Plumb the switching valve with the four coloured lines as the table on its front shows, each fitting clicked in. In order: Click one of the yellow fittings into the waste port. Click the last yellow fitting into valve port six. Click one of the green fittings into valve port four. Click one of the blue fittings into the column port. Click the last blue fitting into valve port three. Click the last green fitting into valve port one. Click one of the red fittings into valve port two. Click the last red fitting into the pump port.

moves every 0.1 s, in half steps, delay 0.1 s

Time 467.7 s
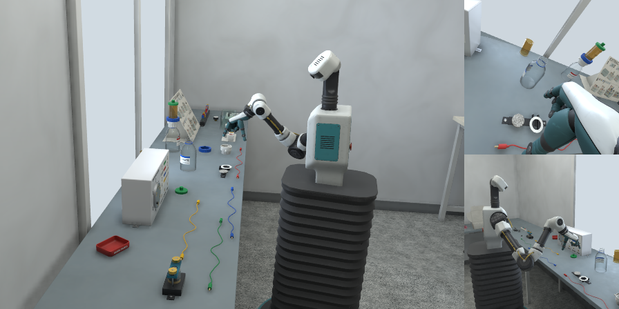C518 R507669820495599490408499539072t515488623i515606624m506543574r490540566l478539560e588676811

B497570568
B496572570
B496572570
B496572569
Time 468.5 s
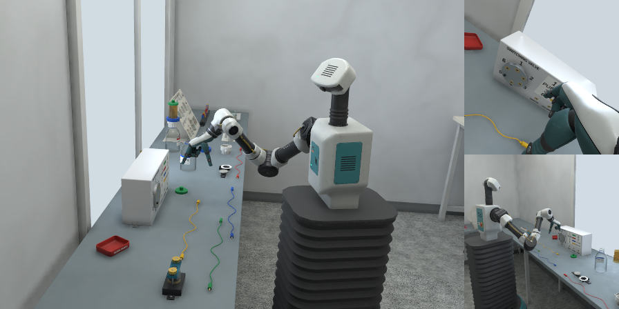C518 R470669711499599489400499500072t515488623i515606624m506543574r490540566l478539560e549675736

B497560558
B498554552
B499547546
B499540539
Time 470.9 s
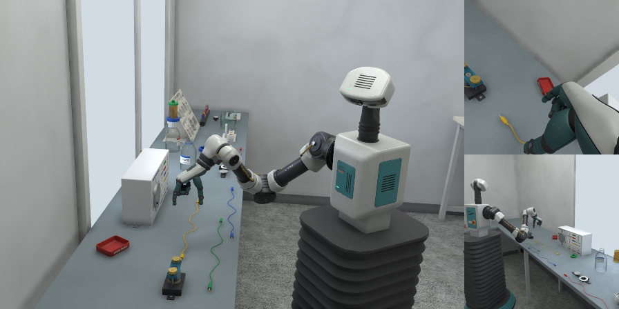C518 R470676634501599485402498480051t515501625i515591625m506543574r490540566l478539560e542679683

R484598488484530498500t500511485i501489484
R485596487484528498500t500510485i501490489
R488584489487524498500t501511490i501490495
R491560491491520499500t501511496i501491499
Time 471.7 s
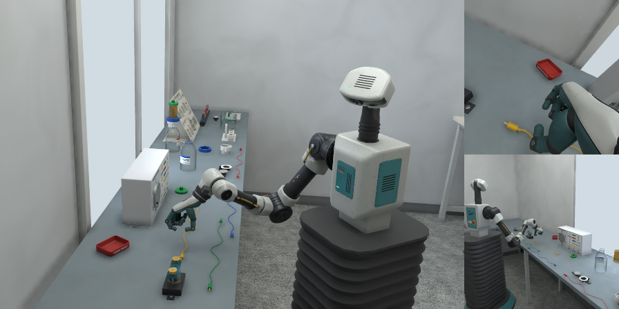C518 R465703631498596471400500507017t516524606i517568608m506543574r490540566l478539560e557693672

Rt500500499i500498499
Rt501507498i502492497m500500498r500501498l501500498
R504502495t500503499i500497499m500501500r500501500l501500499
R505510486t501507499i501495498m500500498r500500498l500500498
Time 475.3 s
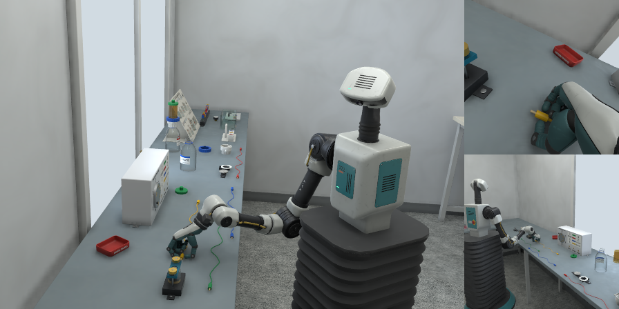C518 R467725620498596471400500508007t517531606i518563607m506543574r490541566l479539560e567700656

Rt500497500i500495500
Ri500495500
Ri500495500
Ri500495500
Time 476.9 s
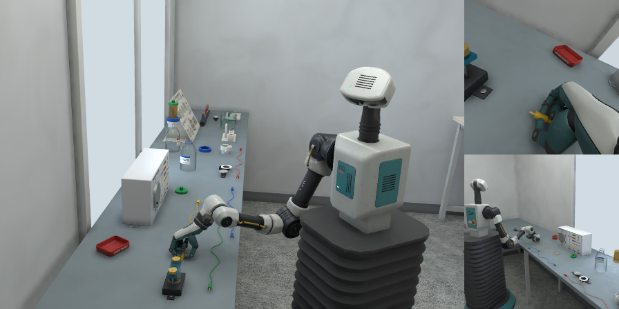C518 R467725620498596471400500508000t518534606i519554608m506544567r491540559l479540553e567700656

Rt503526481i507473476m500500497r499501498l500501498
Rt503527479i507472474m500501498
R501496498r500501499l500501499
R501490498m500501499r500502499
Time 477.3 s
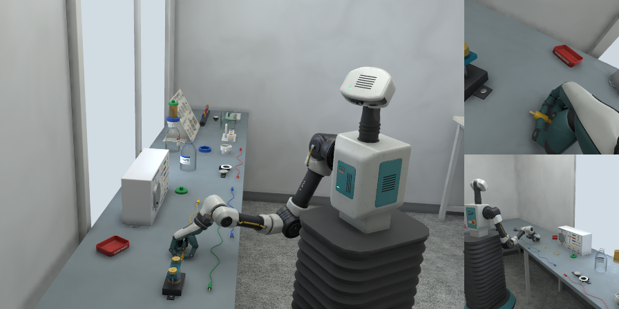C518 R467725620498596471400500508000t518535606i519555608m506544563r490541557l478541551e567700656

R501478498498500499500
R501456498495498496500
R502434497489498495500
R502412497483496490500
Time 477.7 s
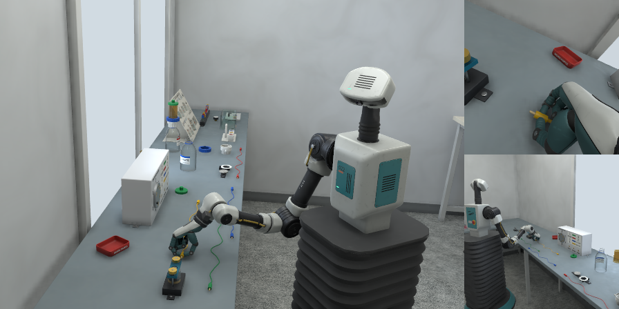C518 R467721620499595470400501508000t518535606i519555608m506545562r490543556l478542551e565700657

R504400495477494483500
R501386496473492480500
R504386495471492479500
R504382495469492478500
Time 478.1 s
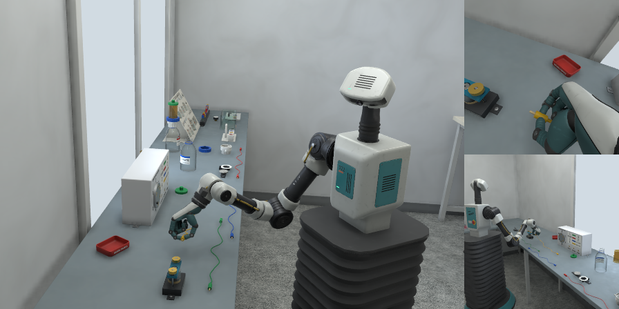C518 R468702619509590457401512503000t518535606i519555608m506545562r490543556l478542551e555694666

R505382494469492478500
R503382492468494479500
R503384492467494478500
R503382492468492476500
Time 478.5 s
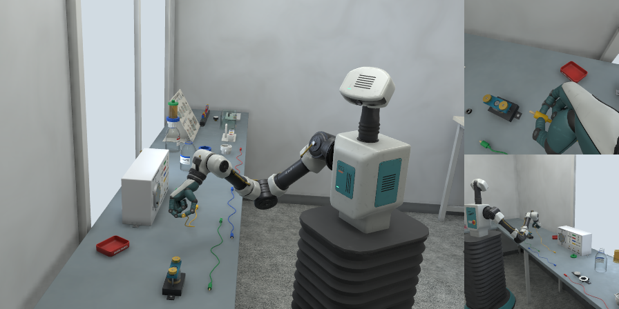C518 R469680617524577440404526495000t518535606i519555608m506545562r490543556l478542551e542680680

R502384494468492476500
R501382491467492478500
R501382491467494478500
R504384491468494479500
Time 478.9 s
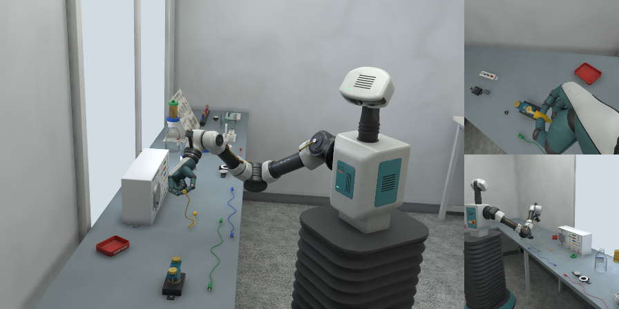C518 R469653615539554426410540481000t518535606i519555608m506545562r490543556l478542551e531664687

R504386491469494478500
R504386491469492478500
R504386491468492479500
R504386491468492479500
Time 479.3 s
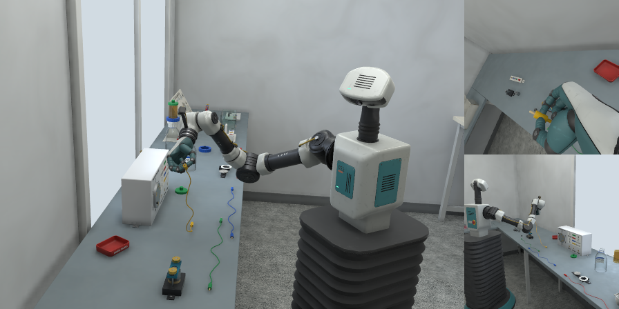C518 R470633613548534419417547470000t518535606i519555608m506545562r490543556l478542551e526657686

R505388489468494479500
R505388489469494478500
R505388489468494479500
R505396489471494482500
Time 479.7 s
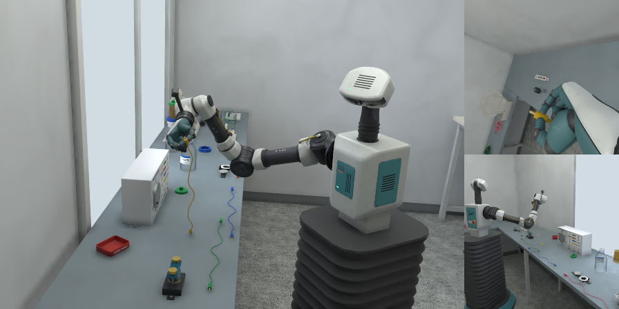C518 R471610611556508417426551455000t518535606i519555608m506545562r490543556l478542551e520649681

R507410490475494484500
R506434492482496487500i508471473
R504458495489498492500
R502478497
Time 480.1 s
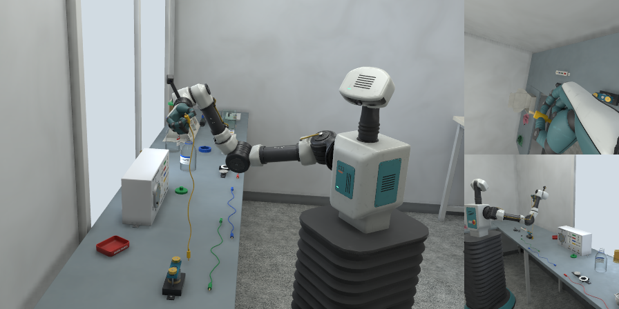C518 R471592610559488420434550444000t518535606i519555608m506545562r490543556l478542551e517643677

hold
hold
hold
hold
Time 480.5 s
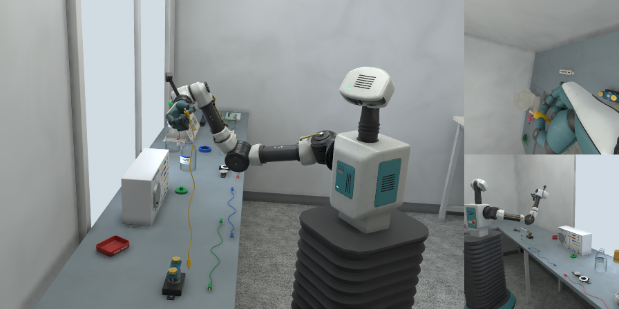C518 R471589610559485420435550443000t518536606i519555608m506545562r490543556l478542551e516643676

R506498499
hold
hold
hold
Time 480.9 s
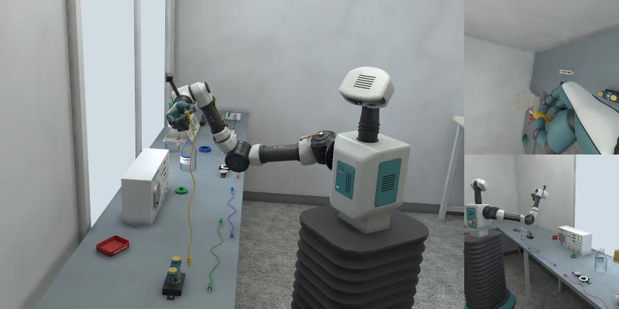C518 R471589610559485420435550443000t518536606i519555608m506545562r490543556l478542551e516643676

hold
hold
hold
hold
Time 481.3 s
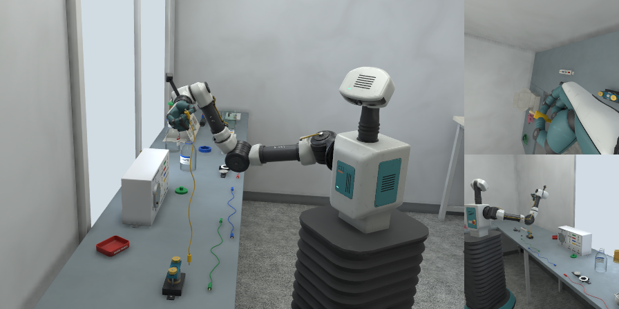C518 R471590610558485420435550443000t518536606i519555608m506545562r490543556l478542551e516643676

hold
hold
B501499497
B506496485
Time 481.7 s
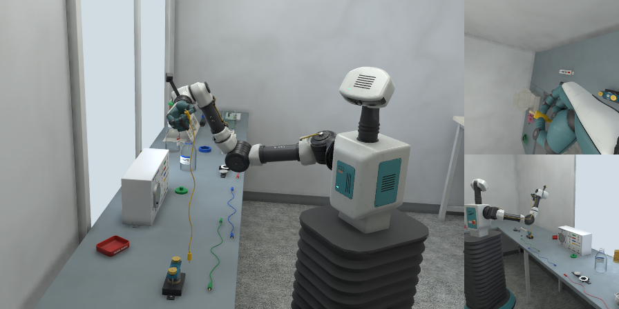C518 R471590610558485420435550443000t518536606i519555608m506545562r490543556l478542551e516643677

B514491467
Rt502525480 B521485451
B525482441
B526482440
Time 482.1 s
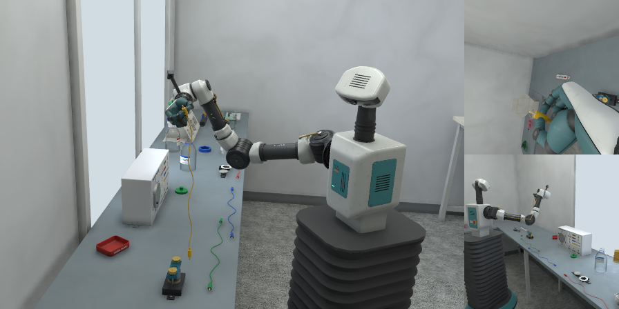C518 R467589623552485416430550448000t518536606i519555608m506545562r490543556l478542551e516643686

B523484447
Rt502525481 B516488461
Rt501521484i506473477m500501499r500501499l500501499 B508494479
Rt501517488i506476481m500501498r500501498l500501498
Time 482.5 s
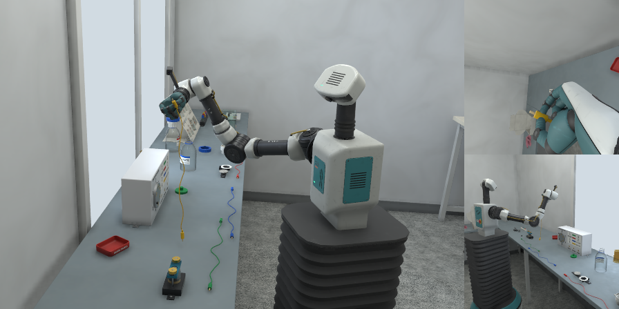C518 R456590651537484408423550460000t517536606i519555608m506545562r490543556l478542551e518643704

Rt500513491i505479485m500501498
Rt499510493i504482488m500500499
R497500500m500500501r499500500l500500501
hold
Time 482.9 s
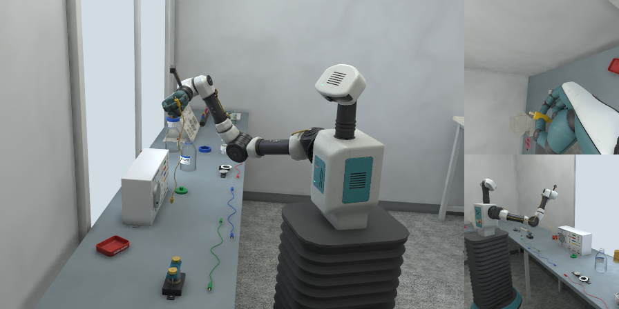C518 R458589650537485408423550461001t517534607i519555609m506546560r490543554l478543549e518643704

hold
hold
hold
hold
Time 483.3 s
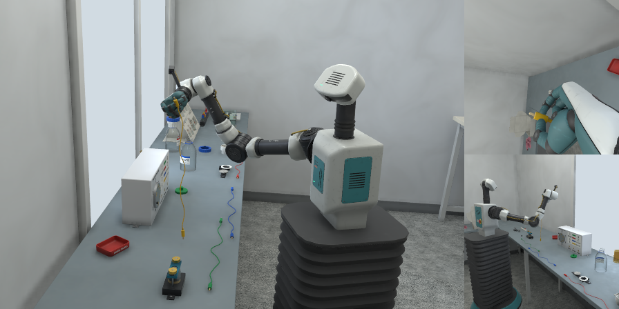C518 R457590651537485408423550461001t516534607i519555609m506546562r489543555l477543550e518643704

Rm500499501r500500501l501499501
hold
hold
hold
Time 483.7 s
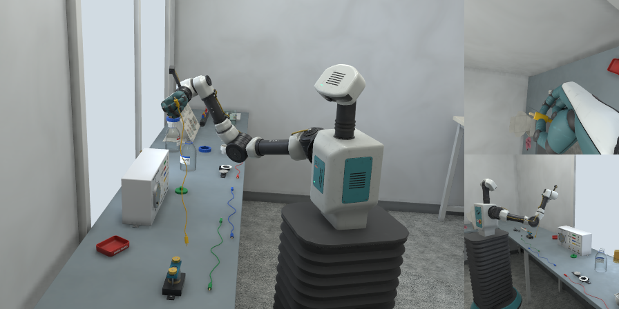C518 R458590650537485408423550461001t516534607i519555609m506545562r489543556l478542551e518643704

hold
hold
hold
hold
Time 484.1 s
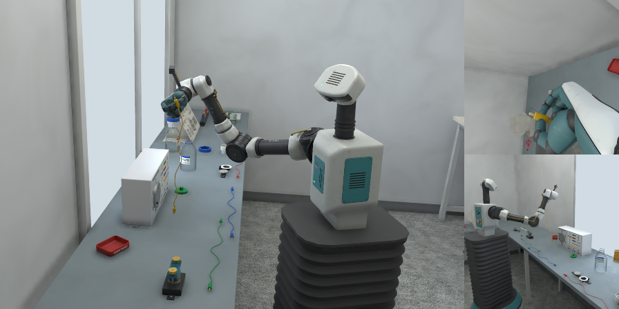C518 R458590650537485408423550461001t516534607i519555609m506545562r490543556l478542551e518643704

hold
hold
hold
hold
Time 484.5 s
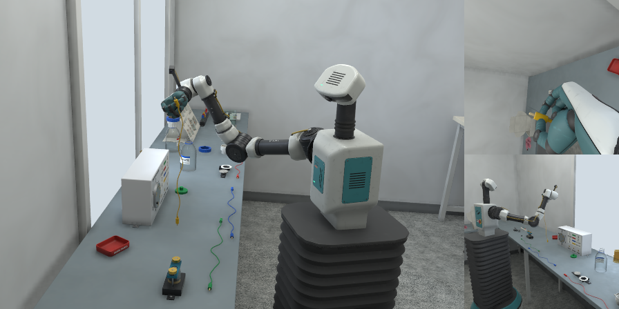C518 R458590650537485408423550461001t516534607i519555609m506545562r490543556l478542551e518643704

hold
hold
hold
hold
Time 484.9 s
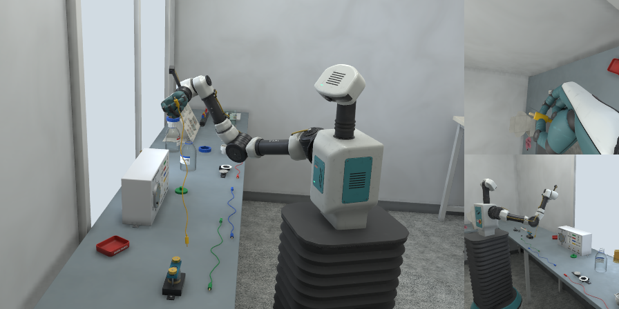C518 R458590650537485408423550461001t516534607i519555609m506545562r490543556l478542551e518643704

hold
hold
hold
hold
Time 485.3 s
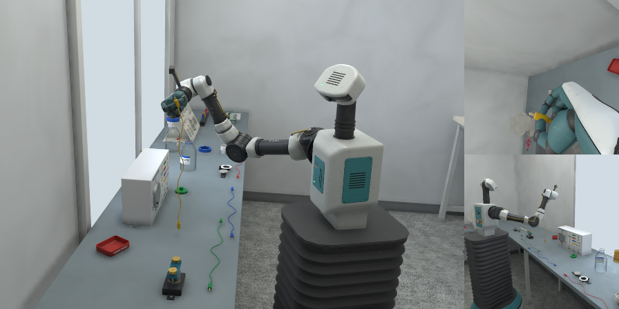C518 R458590650537485408423550461001t516534607i519555609m506545562r490543556l478542551e518643704

Rt501512492
hold
hold
hold
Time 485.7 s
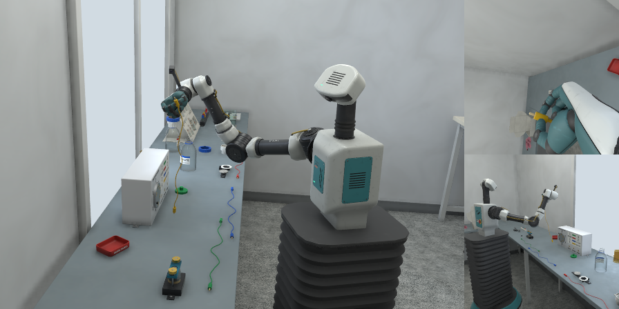C518 R458590650537485408423550461001t517534606i519555608m506545562r490543556l478542551e518643704

hold
hold
hold
hold
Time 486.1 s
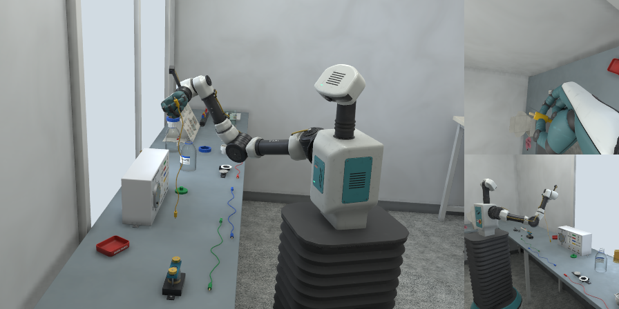C518 R458590650537485408423550461001t517534606i519555608m506545562r490543556l478542551e518643704

hold
hold
hold
hold
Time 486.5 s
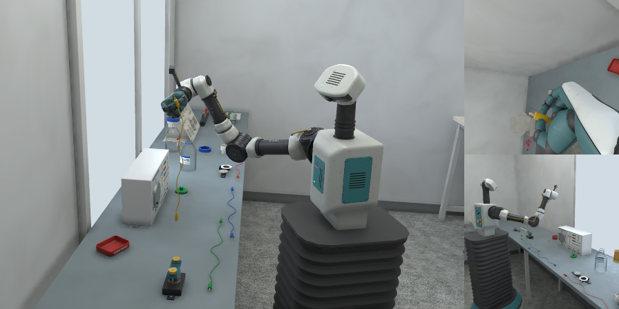C518 R458590650537485408423550461001t517534606i519555608m506545562r490543556l478542551e518643704

hold
hold
hold
hold
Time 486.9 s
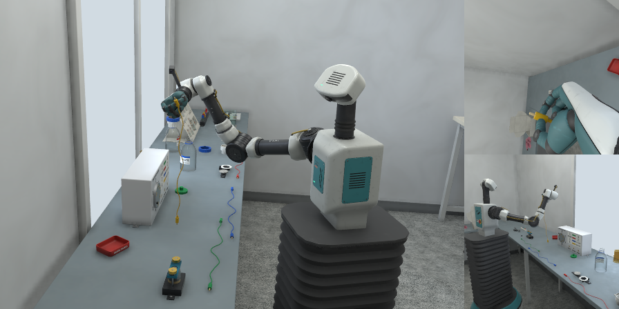C518 R458590650537485408423550461001t517534606i519555608m506545562r490543556l478542551e518643704

hold
hold
hold
hold
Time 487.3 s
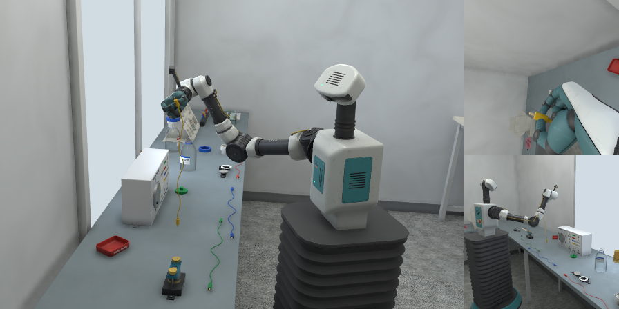C518 R458590650537485408423550461001t517534606i519555608m506545562r490543556l478542551e518643704

hold
hold
hold
hold
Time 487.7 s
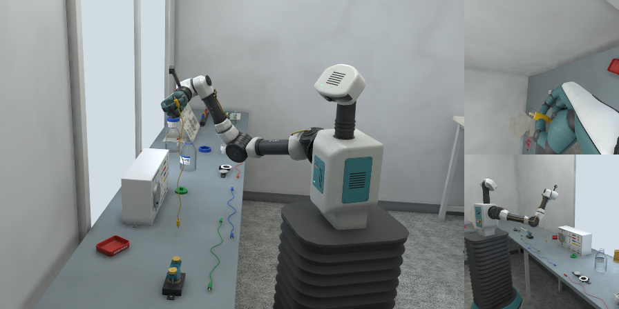C518 R458590650537485408423550461001t517534606i519555608m506545562r490543556l478542551e518643704

hold
hold
R506502509
R507510525
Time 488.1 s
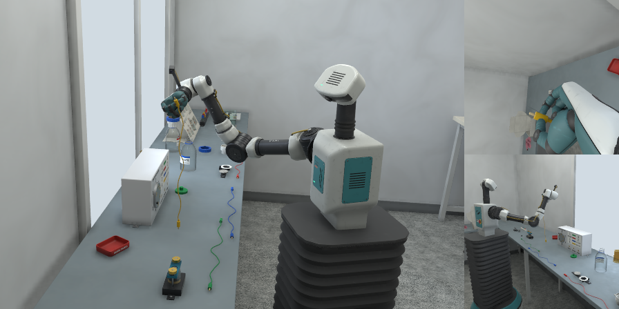C518 R458590650537485408423550461001t517534606i519555608m506545562r490543556l478542551e518643704

R509524549
R512532568
R513538587
R514538597
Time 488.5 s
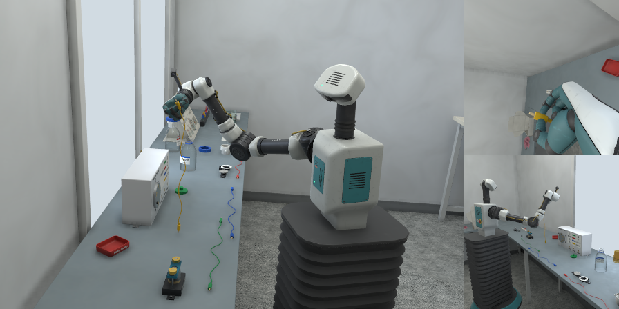C518 R459595661537485408423550461001t517534606i519555608m506545562r490543556l478542551e526642714

R513538604
R512536603
R507540589505502496500
R503552574511506491500
